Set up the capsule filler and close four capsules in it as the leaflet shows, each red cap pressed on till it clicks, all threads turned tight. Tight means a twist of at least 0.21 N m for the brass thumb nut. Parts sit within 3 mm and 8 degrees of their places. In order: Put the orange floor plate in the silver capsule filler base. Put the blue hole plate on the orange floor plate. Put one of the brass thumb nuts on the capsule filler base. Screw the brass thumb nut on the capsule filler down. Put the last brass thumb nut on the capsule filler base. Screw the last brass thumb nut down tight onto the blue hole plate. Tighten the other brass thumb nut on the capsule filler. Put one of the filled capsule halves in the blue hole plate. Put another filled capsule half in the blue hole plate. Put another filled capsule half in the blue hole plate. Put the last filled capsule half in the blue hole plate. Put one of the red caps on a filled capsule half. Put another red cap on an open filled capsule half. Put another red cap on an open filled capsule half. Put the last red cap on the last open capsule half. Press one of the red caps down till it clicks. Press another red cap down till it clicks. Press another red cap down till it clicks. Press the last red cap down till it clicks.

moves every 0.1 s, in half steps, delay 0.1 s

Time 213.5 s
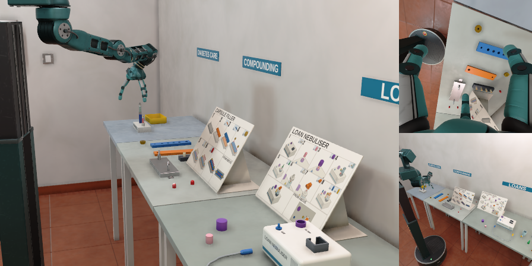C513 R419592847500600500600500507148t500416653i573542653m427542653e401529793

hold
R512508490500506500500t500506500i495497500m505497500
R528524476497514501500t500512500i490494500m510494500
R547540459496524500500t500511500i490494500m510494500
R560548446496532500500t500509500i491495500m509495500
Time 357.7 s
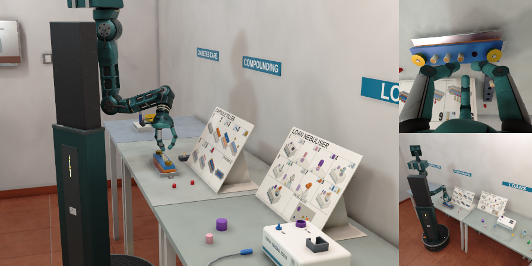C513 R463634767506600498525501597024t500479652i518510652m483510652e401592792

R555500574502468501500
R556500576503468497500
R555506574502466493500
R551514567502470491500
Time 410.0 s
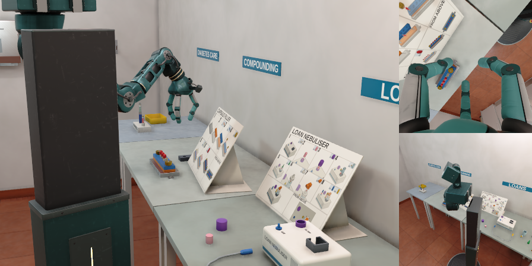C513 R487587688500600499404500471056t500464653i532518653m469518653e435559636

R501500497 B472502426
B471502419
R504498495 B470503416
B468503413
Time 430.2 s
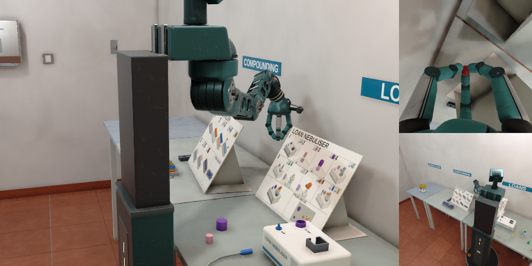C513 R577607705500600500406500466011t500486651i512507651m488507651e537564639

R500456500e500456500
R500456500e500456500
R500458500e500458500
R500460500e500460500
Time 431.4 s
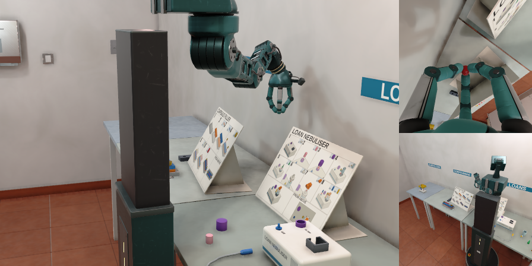C513 R577580705500600500406500466011t500486651i512507651m488507651e537537639

R501486499i492495496
hold
hold
hold
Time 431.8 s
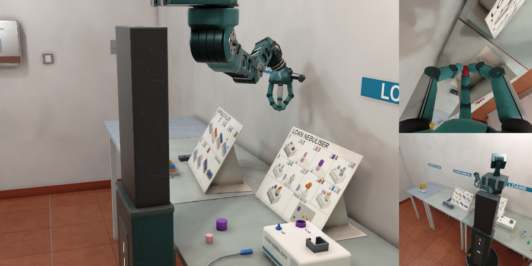C513 R577579705500600500406500466011t500486651i512507651m488507651e537535639

hold
R495498473500496500500
R489500447500494500500
R486504421499490501500
R484502406499488501500
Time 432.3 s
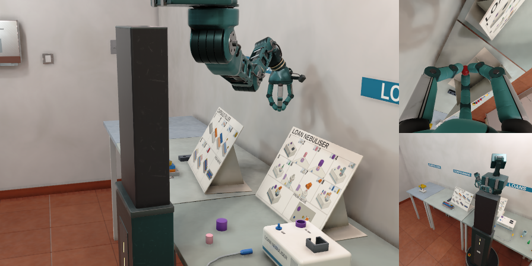C513 R576579697500600500407500464011t500486651i512507651m488507651e536549633

R482502399499488501500
R482502396499486501500
R482504396499486501500
R482504399497488500500
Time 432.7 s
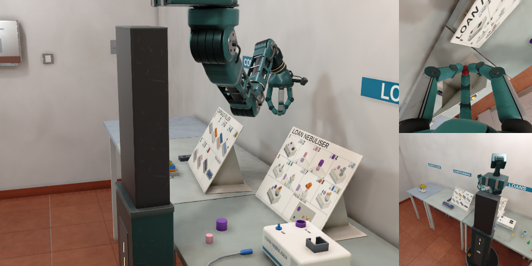C513 R572579676500600501411500454011t500486651i512507651m488507651e535566621

R484502417497490500500
R491502440499492501500
R494502468
hold
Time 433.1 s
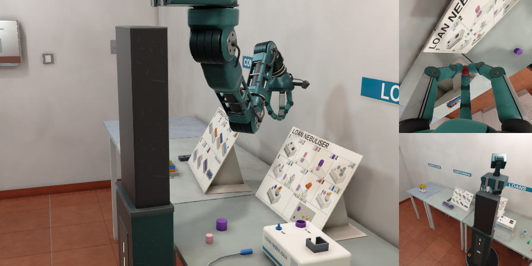C513 R569579660500600501414500449011t500486651i512507651m488507651e534573614

hold
Ri492494496m508494496
hold
Ri492494496m508494496 B498500497
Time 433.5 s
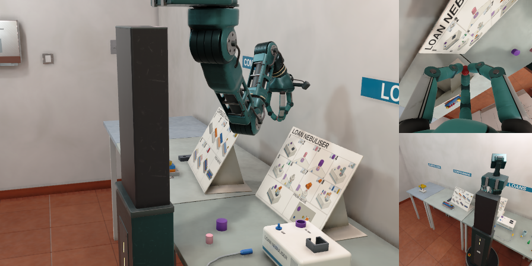C513 R569580660499600500414500449011t500486651i512507652m488507651e534573614

Ri492494495m508494495 B495500492
B492500484
Ri492494495m508494495 B488500477
R500498497i492494496m508494496 B484500470
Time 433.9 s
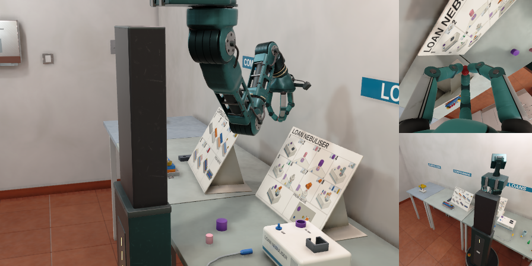C513 R570580657499600500413499451011t500486651i512507651m488507651e534573611

Ri492494496m508494496 B481501464
Ri492494496m508494496 B478501458
Ri492494495m508494495 B475501454
Ri492494495m508494495 B472501449
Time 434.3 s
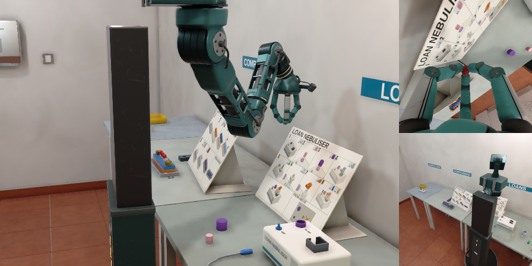C513 R573580644499600500408499461011t500486651i512507652m488507652e531573603

R498500499i492494495m508494495 B469502442
Ri492494495m508494495 B466502436
Ri492494495m508494495 B463502433
R498498499i492494495m508494495 B461503430
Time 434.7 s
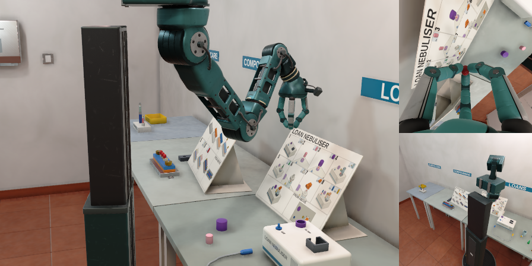C513 R574580624499600500402499478011t500486651i512507651m488507652e525573590

Ri492494496m508494496 B460503426
Ri493494496m508494496 B458503423
Ri492494496m508494496 B457503422
Ri492494495m508494495 B455504418
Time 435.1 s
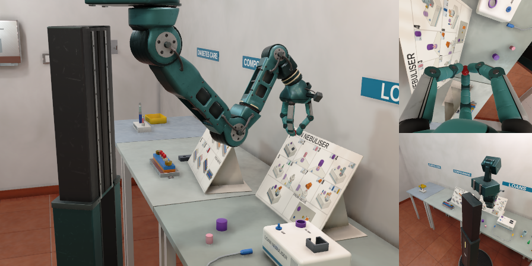C513 R570580599499600500400499501011t500486651i512507652m488507652e514573576

Ri492494495m508494495 B455504417
Ri492494495m508494495 B454504416
Ri492494495m508494495 B454504417
Ri492494495m508494495 B453504416
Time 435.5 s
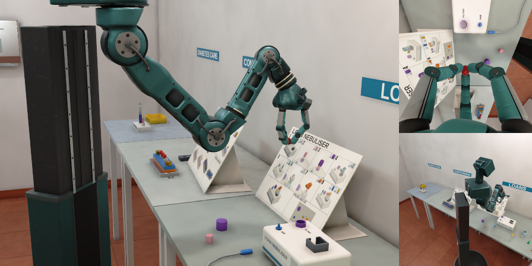C513 R558579572500600501404499526011t500486651i512507651m488507652e499573565

R500500502498500500500i493494496m508494496 B454504416
Ri493494496m508494496 B455504417
Ri493494496m508494496 B456504419
Ri492494495m508494495 B456504421
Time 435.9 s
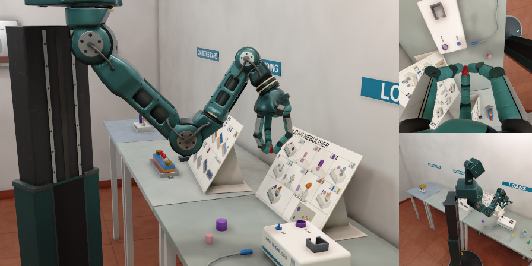C513 R540579550500600500413500550011t500486651i512507651m488507652e482573558

Ri492494496m508494495 B458504424
Ri493494496m508494495 B460503428
Ri493494495m508494495 B462503432
Ri492494495m508494495 B464503434
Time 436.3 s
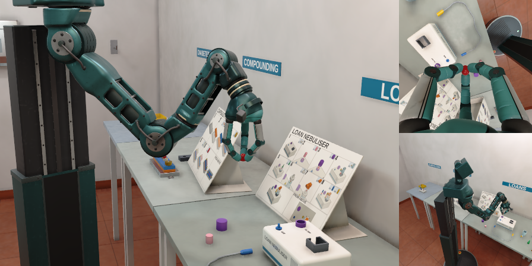C513 R520579534500600500427500568011t500486651i512507652m488507652e465573555

Ri492494495m508494495 B466503438
Ri493494496m508494496 B469503444
Ri493494496m508494496 B472502450
Ri493494496m508494496 B475502457
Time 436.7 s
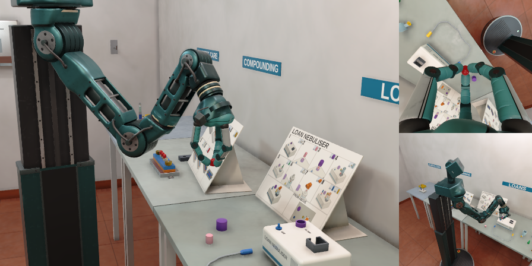C513 R501579525500600500441500581011t500486651i512507651m488507652e452573556

R503502500i493494496m508494495 B478502462
Ri493494496m508494495 B481502467
Ri493494496m508493495 B485501474
R501500499i493493496m508494496 B489501481
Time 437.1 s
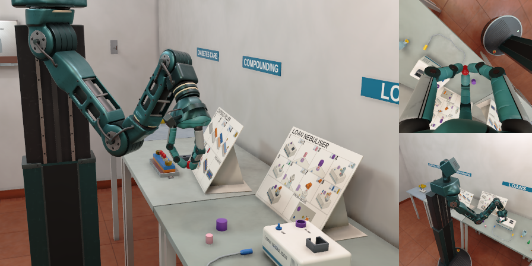C513 R489579521500600500451500587011t500486651i512507651m488507652e444573558

R503500500i492493495m508494495 B492501486
Ri492493495m508494495 B495501490
Ri493493496m508494495 B497501498
Ri493493496m508494496 B493501509
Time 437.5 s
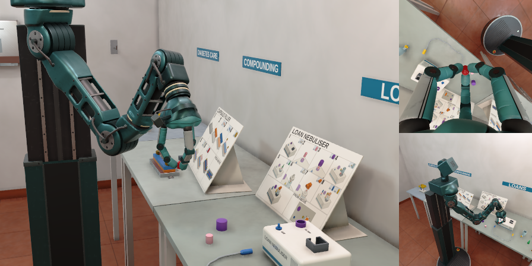C513 R485579521500600500454500589011t500486651i512507651m488507652e442573559

Ri493493496m508494496 B484501524
R501498506i492493495m508494495 B474500543
R500496513498498499500i493493496m508493495 B466499562
Ri493493496m508493495 B459498575
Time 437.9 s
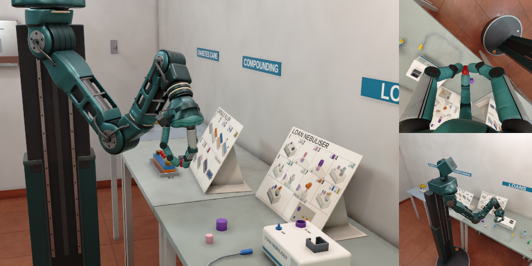C513 R489580534500600501448499585011t500486651i512507651m488507652e443573573

Ri493493495m508494495 B454497582
R498498504i492493495m508494495 B452496584
Ri492493495m508494495 B453496583
R498500497i493493496m508494496 B456496578
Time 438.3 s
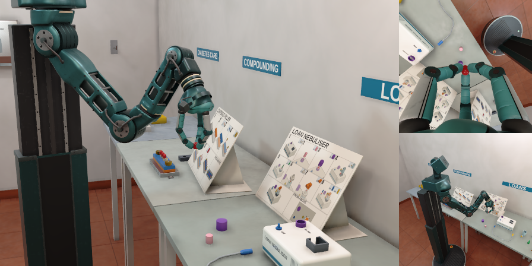C513 R496580578500600500430500572011t500486651i512507651m488507652e443573606

Ri493493496m508493496 B460496570
R500500496i493493495m508493495 B466496559
Ri493493496m508493495 B474497543
Ri493493496m508493495 B484498526
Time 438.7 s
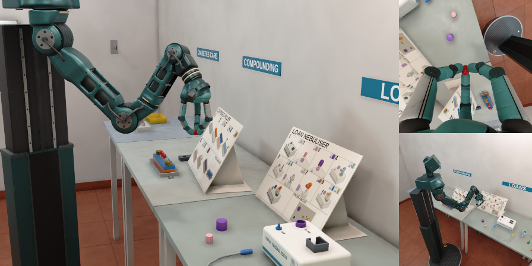C513 R494579615500600500418500558011t500486651i512507651m488507652e438573629

R502502490i493493496m508493495 B493498510
R504502488i493493495m508493495 B499498506
Ri493493495m508493495 B501498511
Ri493493495m508493495 B501498522
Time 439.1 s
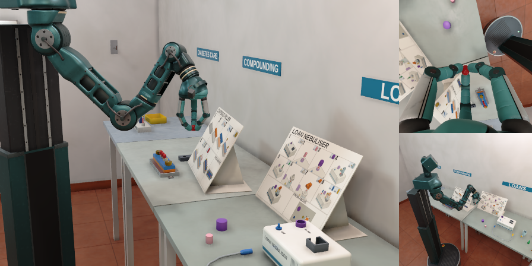C513 R494579620500600500416500554011t500486651i512507651m488507652e437573633

Ri493493496m508493495 B500498532
Ri493493496m508493495 B499498542
R498500507i493493496m508493495 B499498550
Ri493493496m508493495 B500498556
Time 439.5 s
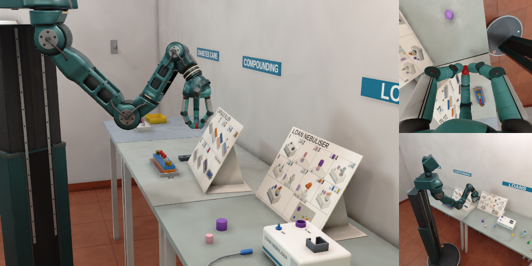C513 R496579635500600500411500545011t500486651i512507651m488507652e439573642

Ri493493496m508493495 B500498562
Ri493493496m508493495 B500498569
Ri493493496m508493495 B500498574
Ri493493496m508493495 B501498578
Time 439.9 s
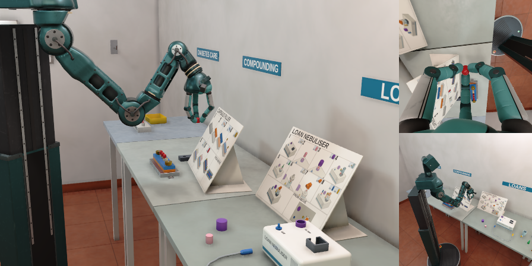C513 R496580660500600500404500527011t500486651i512507652m488507652e438573657

R498498504i493493495m508493495 B501498580
Ri493493495m508493495 B500498582
Ri493493495m508493495 B500498582
Ri493493496m508493495 B501498581
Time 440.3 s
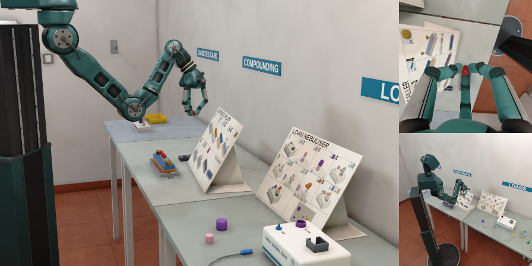C513 R489580692500600500400500503011t500486651i512507651m488507652e434573675

Ri493493496m508493495 B501498579
Ri493493496m508493495 B501498577
Ri493493496m508493495 B501498573
Ri493493496m508493495 B501498568
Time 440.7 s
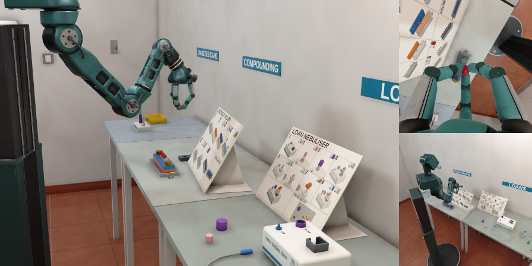C513 R476579720500600500402500480011t500486651i512507651m488507652e426573690

R499500497i493493496m508493495 B501498563
Ri493493496m508493495 B502497555
R501500498i493493496m508493495 B502497548
Ri493493496m508493495 B501497541
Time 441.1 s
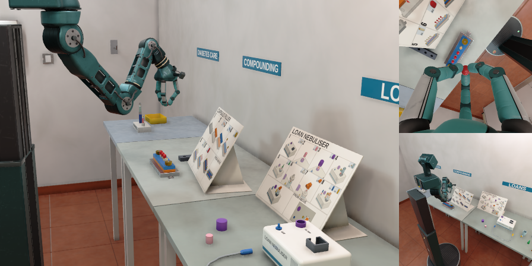C513 R461579739500600500407500462011t500486651i512507652m488507652e418573700

R503500499i493493495m508493495 B501497532
R501500498i493493495m508493495 B501497522
Ri493493495m508493495 B502497513
R502500497i493493496m508493495
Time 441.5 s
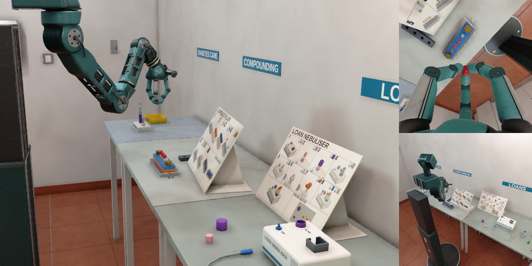C513 R453580747500600500411500454011t500486651i512507651m488507652e415573704

Ri493493496m508493495
Ri493493496m508493495
Ri493493496m508493495
Ri493493496m508493495
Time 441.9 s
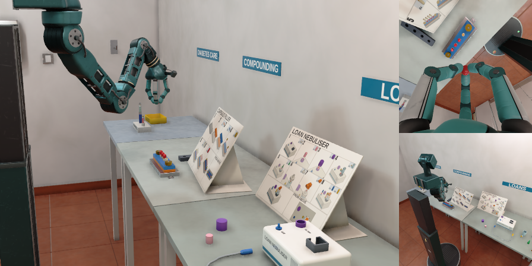C513 R453580747500600500411500454011t500486651i512507652m488507652e415573704

Ri493493496m508493495
Ri493493496m508493495
Ri493492496m508493495
Ri493492496m508493495
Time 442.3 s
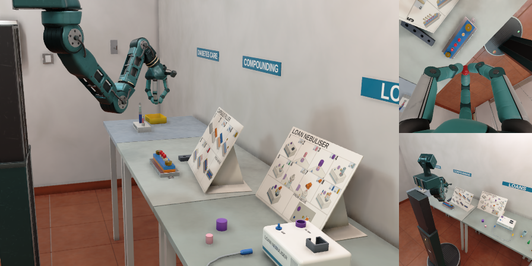C513 R453580747500600500411500454011t500486651i512507652m488507652e415573704

Ri493492495m508493495
R500508500i493492495m508493495 B500500500
R504530498500502500500i493492495m508493495
R510556498500504500500i493493496m508493495
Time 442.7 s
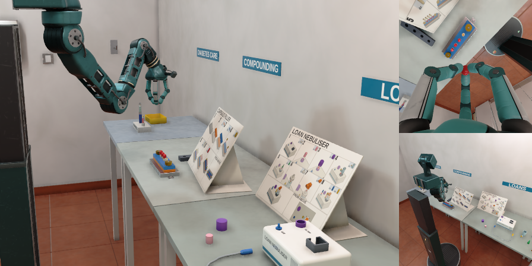C513 R454584747500600500411500455011t500486651i512507652m488507652e414574703

R513580497500504500500i493493496m508493495
R515594497500506500500i493493496m508493495
R515600497500506500500i493492495m508493495
R515600497501506498500i493492495m508493495
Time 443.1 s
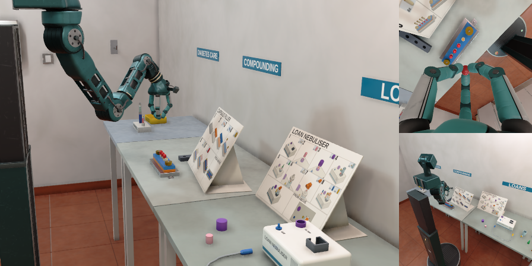C513 R457601747499600499409499458011t500486651i512507652m488507652e410581695

R515598497501506498500i493492495m508493495
R515598494501506498500i493492496m508493495
R515600494501506498500i493492496m508493495
R515592497i493492496m508493495
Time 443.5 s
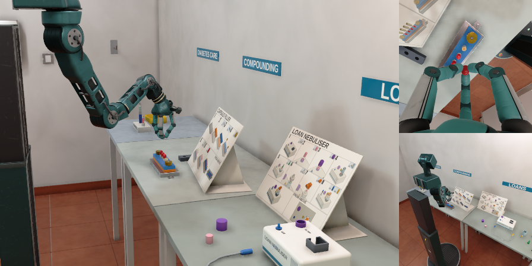C513 R460623746500600500407500462011t500486651i512507652m488507652e407586688

R510572498500504500500i493492495m508493495
R506546499i493492495m508493495
R503522500i493492495m508493495
Ri493492495m508493495
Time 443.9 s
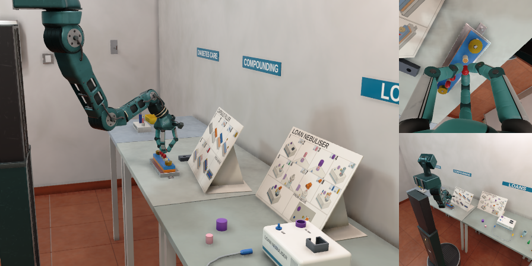C513 R461634746500600500407499464011t500486651i512507652m488507652e407586687

Ri493492495m508493495
Ri493492495m508493495
R500502500i493492495m508493495
R501508498i493492495m508493495
R504514495i493492495m508493495
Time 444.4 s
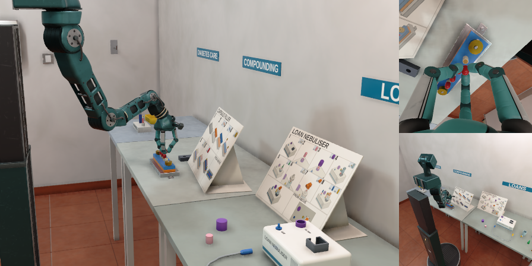C513 R461635746500600500407500464011t500486651i512507652m488507652e407586686

R505518494i493492495m508493495
R504520495i493492495m508493495
R504520498i493492495m508493495
R501520498i493492495m508493495
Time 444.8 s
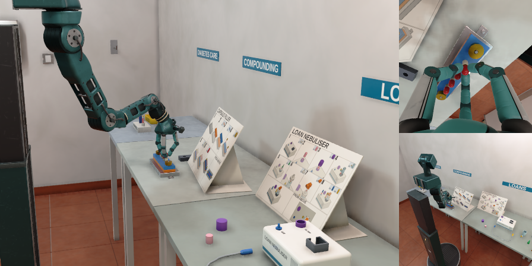C513 R462639745500600500407500464011t500486651i512507652m488507652e407587686

R500516500i493492496m508493495
R500512500i493492496m508493495
Ri493492495m508493495
Ri493492495m508493495
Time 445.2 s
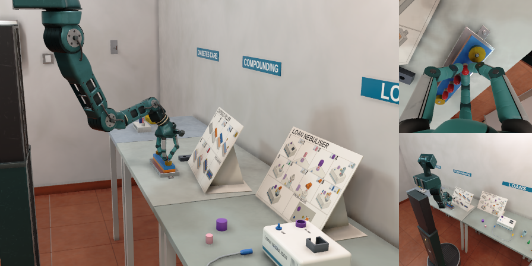C513 R462642745500600500407500464011t500486651i512507652m488507652e407587686

Ri493492495m508493495
Ri493492495m508493495
Rt500505497i495494496m506495496
R500500500t500502499i498498499m502498499
